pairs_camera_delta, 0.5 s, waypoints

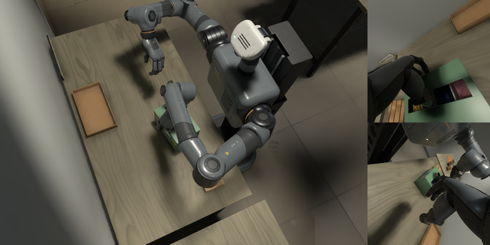R -144 -254 1359, -36 54 76, 65 73 -21, 50, tips 17 14 124, 27 80 125, 6 80 125, -16 80 121. L -62 11 1345, 8 35 93, 69 -69 20, 25, tips 15 -17 108, 26 -73 107, 6 -45 64, -13 -42 57. Base. Camera 2158, 6 -40 -91

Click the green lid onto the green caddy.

R: position x=-1 y=+0 z=+0 rotation rx=+0.5 ry=-0.2 rz=-0.4 thumb thumb_x=+0 thumb_y=+0 thumb_z=+0 index index_x=+0 index_y=+0 index_z=+0 middle middle_x=+0 middle_y=+0 middle_z=+0 ring ring_x=+0 ring_y=+0 ring_z=+0 | L: position x=+0 y=+1 z=+3 rotation rx=-0.2 ry=+0.2 rz=+0.0 grip=+9 thumb thumb_x=+2 thumb_y=+5 thumb_z=+2 index index_x=+0 index_y=-7 index_z=+5 middle middle_x=+0 middle_y=+0 middle_z=+8 ring ring_x=+0 ring_y=+2 ring_z=+8 | base forward=+0 left=+0 turn_left=+0.0
